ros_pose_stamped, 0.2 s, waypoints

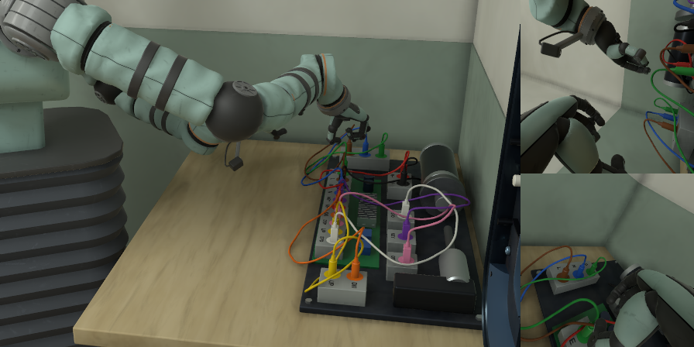R 607 -125 946, 0 26 -97, 100 0 0, 13, tips 14 21 91, 14 58 92, 5 37 62. L 547 -3 956, 87 27 -41, -49 37 -79, 29, tips 13 -11 91, 13 -68 91, 5 -36 62. Base. Camera -48 -1359 1484, 33 86 -40, 94 -35 1
right_pose: {position: {x: 0.6067, y: -0.1246, z: 0.9459}, orientation: {x: -0.700, y: -0.702, z: -0.092, w: 0.094}}
right_gripper: {position: 0.0134}
right_thumb: {thumb_x: 0.0138, thumb_y: 0.0214, thumb_z: 0.0907}
right_index: {index_x: 0.0140, index_y: 0.0582, index_z: 0.0917}
right_middle: {middle_x: 0.0049, middle_y: 0.0365, middle_z: 0.0623}
left_pose: {position: {x: 0.5467, y: -0.0028, z: 0.9562}, orientation: {x: -0.525, y: 0.656, z: -0.200, w: 0.503}}
left_gripper: {position: 0.0287}
left_thumb: {thumb_x: 0.0129, thumb_y: -0.0106, thumb_z: 0.0907}
left_index: {index_x: 0.0132, index_y: -0.0676, index_z: 0.0914}
left_middle: {middle_x: 0.0052, middle_y: -0.0362, middle_z: 0.0622}
base: {forward: 0.0000, left: 0.0000, turn_left: 0.000}

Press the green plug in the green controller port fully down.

right_pose: {position: {x: 0.6060, y: -0.1245, z: 0.9322}, orientation: {x: -0.701, y: -0.701, z: -0.092, w: 0.093}}
right_thumb: {thumb_x: 0.0138, thumb_y: 0.0213, thumb_z: 0.0908}
right_index: {index_x: 0.0136, index_y: 0.0583, index_z: 0.0917}
right_middle: {middle_x: 0.0057, middle_y: 0.0366, middle_z: 0.0619}
left_pose: {position: {x: 0.5467, y: -0.0027, z: 0.9563}, orientation: {x: -0.526, y: 0.656, z: -0.200, w: 0.503}}
left_gripper: {position: 0.0292}
left_thumb: {thumb_x: 0.0133, thumb_y: -0.0098, thumb_z: 0.0907}
left_index: {index_x: 0.0132, index_y: -0.0677, index_z: 0.0915}
left_middle: {middle_x: 0.0050, middle_y: -0.0366, middle_z: 0.0618}
base: {forward: -0.0001, left: -0.0001, turn_left: 0.000}
